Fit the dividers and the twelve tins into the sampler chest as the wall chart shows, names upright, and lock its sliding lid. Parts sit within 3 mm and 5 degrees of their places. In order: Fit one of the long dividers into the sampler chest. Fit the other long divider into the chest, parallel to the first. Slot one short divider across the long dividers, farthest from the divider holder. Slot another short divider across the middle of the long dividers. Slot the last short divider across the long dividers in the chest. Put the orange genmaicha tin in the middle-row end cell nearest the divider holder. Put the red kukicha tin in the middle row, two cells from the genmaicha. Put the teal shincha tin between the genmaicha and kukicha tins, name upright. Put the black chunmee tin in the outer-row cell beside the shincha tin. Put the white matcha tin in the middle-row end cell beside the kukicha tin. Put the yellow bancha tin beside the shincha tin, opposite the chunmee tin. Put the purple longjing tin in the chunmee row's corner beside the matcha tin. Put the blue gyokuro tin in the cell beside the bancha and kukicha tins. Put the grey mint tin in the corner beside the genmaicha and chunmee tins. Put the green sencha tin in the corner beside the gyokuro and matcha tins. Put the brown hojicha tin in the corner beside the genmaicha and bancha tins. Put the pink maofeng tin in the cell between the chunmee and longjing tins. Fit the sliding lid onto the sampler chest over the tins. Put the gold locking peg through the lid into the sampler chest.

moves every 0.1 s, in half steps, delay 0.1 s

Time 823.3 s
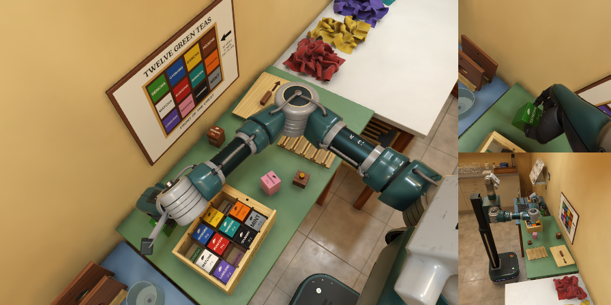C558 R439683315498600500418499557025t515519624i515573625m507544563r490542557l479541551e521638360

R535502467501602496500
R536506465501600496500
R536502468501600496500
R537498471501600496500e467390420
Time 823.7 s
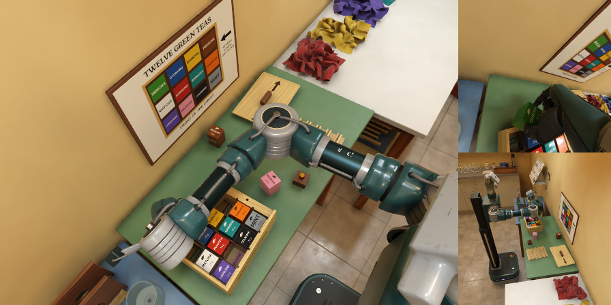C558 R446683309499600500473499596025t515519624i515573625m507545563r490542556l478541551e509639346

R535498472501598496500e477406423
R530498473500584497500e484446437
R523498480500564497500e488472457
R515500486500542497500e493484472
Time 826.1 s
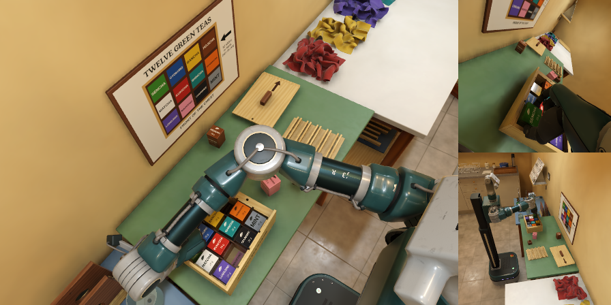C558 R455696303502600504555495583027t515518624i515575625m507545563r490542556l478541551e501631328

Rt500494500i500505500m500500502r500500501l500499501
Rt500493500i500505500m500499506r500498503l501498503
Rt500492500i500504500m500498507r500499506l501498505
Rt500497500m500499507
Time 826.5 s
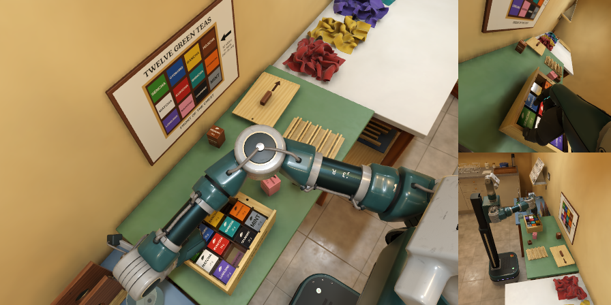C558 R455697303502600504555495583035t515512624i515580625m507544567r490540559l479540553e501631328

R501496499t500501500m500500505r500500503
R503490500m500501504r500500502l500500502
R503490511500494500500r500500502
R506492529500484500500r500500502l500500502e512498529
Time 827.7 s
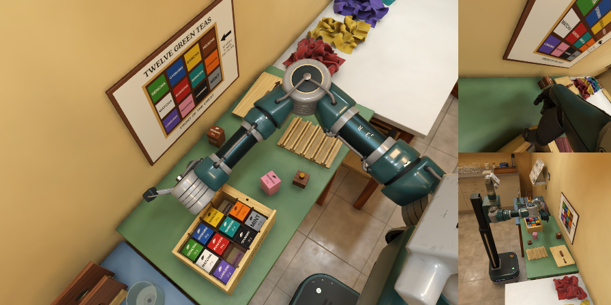C558 R461695347501600502483498599036t515512624i515581625m507544574r490540566l478539559e527625364

R521496650500426503500e643506574
R521496650501428501500e641514559
R521498642501430501500e621522541
R519498632500436503500e599520527
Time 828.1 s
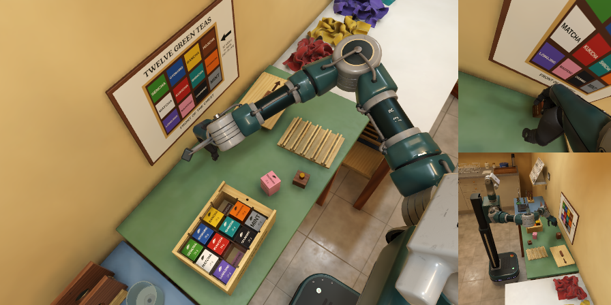C558 R465695377500600502437498578036t515512624i515581625m507544574r490540566l478539559e556625379

R515506607500448503500
R510518576500464503500
R504526541500480503500
R501526517501492501500
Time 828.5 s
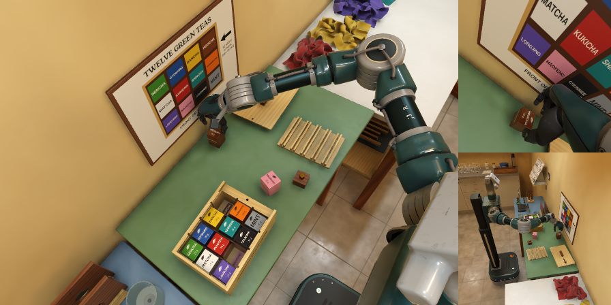C558 R468698397499600501415499553036t515512624i515581625m507544574r490540566l478539559e570629383

R500518503
R500508497500500500500
hold
hold
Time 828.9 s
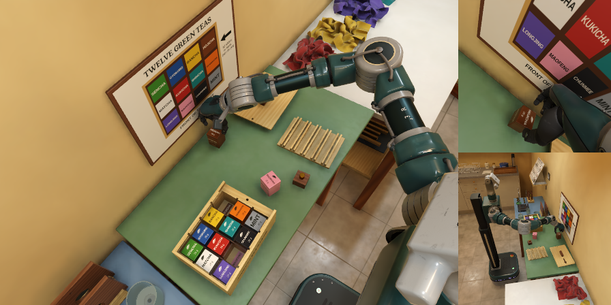C558 R468701398498600501414498551036t515512624i515581625m507544574r490540566l478539559e570631383

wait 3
R501504499
R501510499
R503522497
R501530496t500503500i500497500
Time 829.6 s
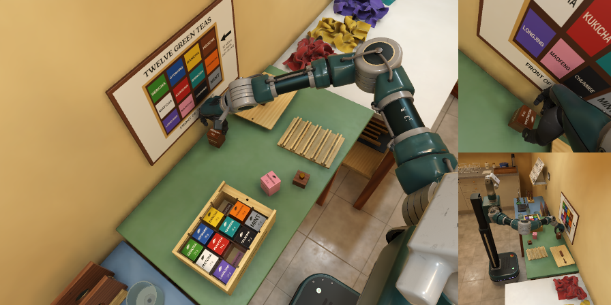C558 R468702398498600501414498552036t515512624i515581625m507544574r490540566l478539559e570631383

R500528497t500505500i500495500
R500516497i500495500
R501508496t500504500i500495500
Rt500504500i500495500
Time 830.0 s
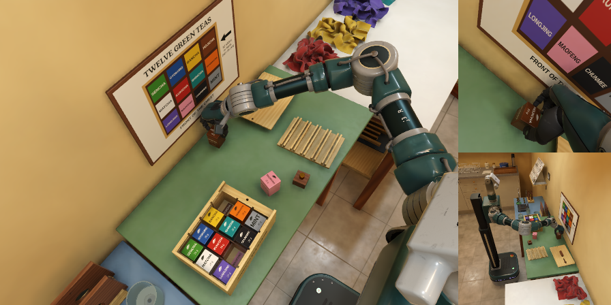C558 R468707398498600501414498552029t515516624i515576625m507544574r490540566l478539559e570634383

R500498497t500504500i500495500
Rt500500499i500498500
Rt500504499i501495499m500500499r500500499
Rt500509499i501491498m500500497r500500497l501501498
Rt501512499i502489498
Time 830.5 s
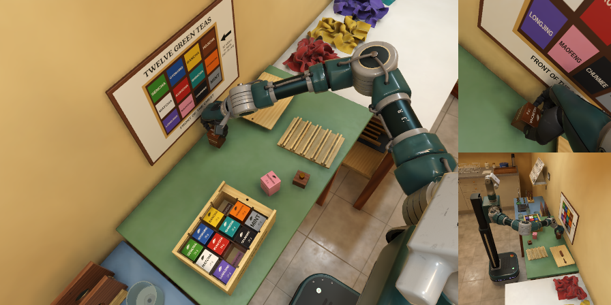C558 R468708398498600501414498552026t515517624i515574626m507544574r490540566l478539559e570634383

Ri501490498m500500497r500500497l501500497
Rt501513498i501489498m500500497r500500497l500500498
Rt501512498m500500497r500500497l500500498
Rm500500497r500500497l500500498
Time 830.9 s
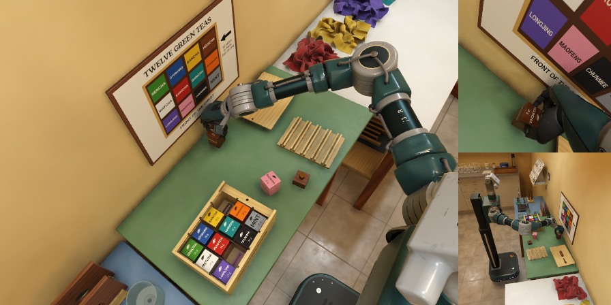C558 R468707398498600501414498552025t515519624i515573625m507544570r490540562l479540556e570634383

hold
Rm500500497r500501497l500501498
hold
Rm500500497l500501498
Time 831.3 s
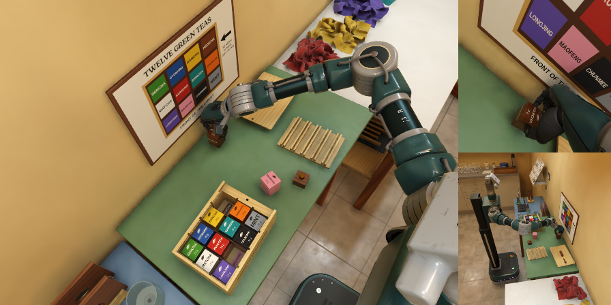C558 R468707398498600501414498552025t515519624i515573625m507544566r490541558l478540553e570634383

Rr500501498l500501498
hold
R501490493500498500500
R502480489500494500500m500501499r499502499e506490500
R504454469501480501500e514476499
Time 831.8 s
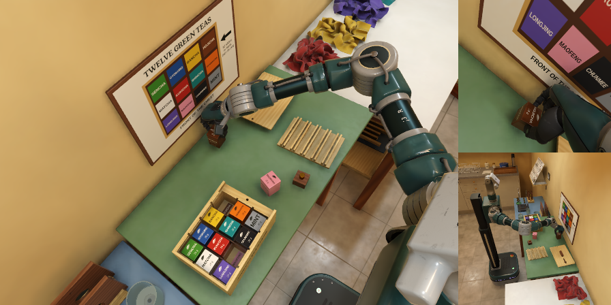C558 R468707398498600501414498551025t515519624i515573625m507544564r490542556l478542551e570634383

R509422441503460500500
R513398407501438499500
R517398379499418499500
R519422362499404499500
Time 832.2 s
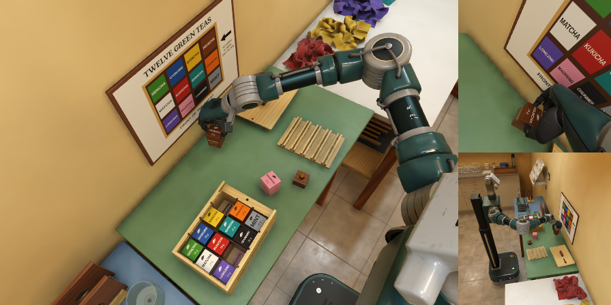C558 R469694388498600501404498529025t515519624i515573625m507545563r490543555l478542551e575628383

R520456352500398500500e499508501
R520482349500396500500e477516501
R518496350500398500500e460516499
R516500364497408500500
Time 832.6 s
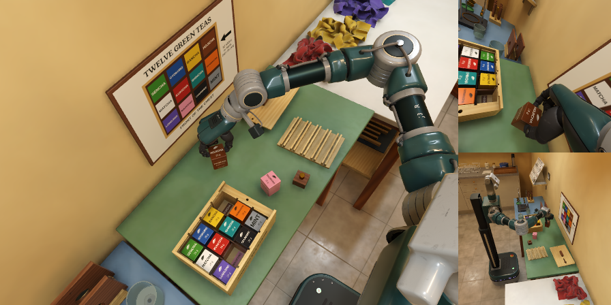C558 R473683360498600500407499462025t515519624i515573625m507545563r490543555l478542551e576628383

R516500386497422500500
R512502417497444500500
R507502450499468499500
R503502479499486499500
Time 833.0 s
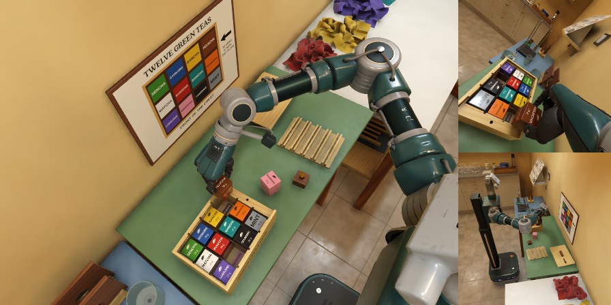C558 R476683337498600499440498420025t515519624i515573625m507545563r490543555l478542551e567631383

R502500491
hold
hold
R500500497
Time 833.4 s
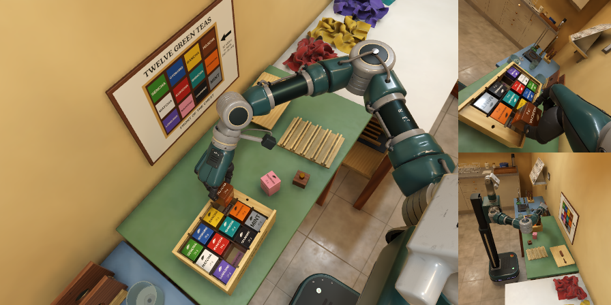C558 R477683335499600498445498416025t515519624i515573625m507545563r490543555l478542551e565632382

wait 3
R499504499499500499500
R497510497498500496500
R497524497
R500538497e493508499
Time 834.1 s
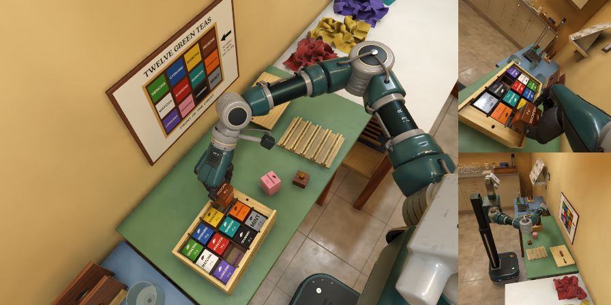C558 R476684335500600497445497416025t515519624i515573625m507545563r490543555l478542551e564633382

R501548499e499518501
R501548499e499522501
R500548497e499526501
R500546497t501509499i501491499e497518500
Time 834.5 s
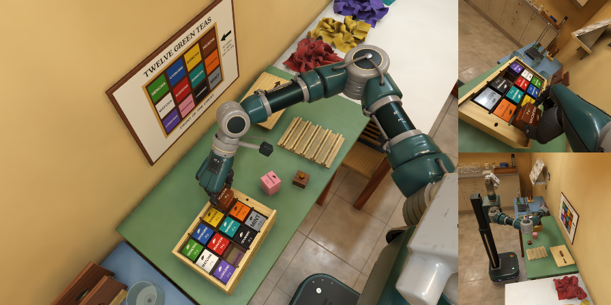C558 R476693335501600497445498416025t515519624i515573625m507545563r490543555l478542551e563636382

R500534497t500503500i500497500
R500518497t500499500i500501500
Rt500499500
Rt500498500i500502500
